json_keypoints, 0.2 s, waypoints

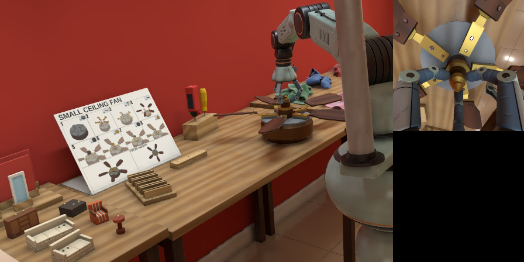R 537 -443 148, 0 0 -100, -92 40 0, 33, tips 0 -26 132, 20 12 131, -20 12 131. Base. Camera -485 1116 617, 67 -68 -29, -73 -67 -11
{"arm": {"points": [536.8, -443.3, 267.8, 560.7, -453.6, 147.7, 512.4, -432.5, 147.9], "thumb": [0.0, -26.2, 131.8], "index": [20.1, 12.2, 131.0], "middle": [-20.0, 12.0, 130.7]}, "base": [0.0, 0.0, 0.000]}

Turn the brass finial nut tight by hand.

{"arm": {"points": [537.9, -442.2, 267.8, 564.9, -446.8, 147.7, 510.5, -437.2, 147.9], "thumb": [0.0, -26.1, 132.8], "index": [21.5, 12.5, 132.0], "middle": [-21.7, 12.6, 131.8]}}
